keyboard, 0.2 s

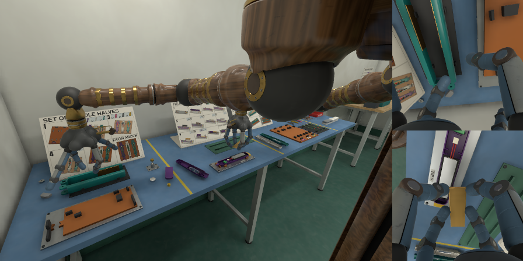R 239 456 887, 0 100 1, -8 -1 100, 46, tips 0 -33 179, 32 0 179, 1 33 178, -33 -1 178. L -428 424 602, 0 100 0, 93 0 -36, 47, tips 0 33 179, 146 0 157, 0 -33 179, -144 0 159. Base. Camera 1339, 1 39 92, 100 -2 0

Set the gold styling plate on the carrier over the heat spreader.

R> a8 f4 s28 e11 x15
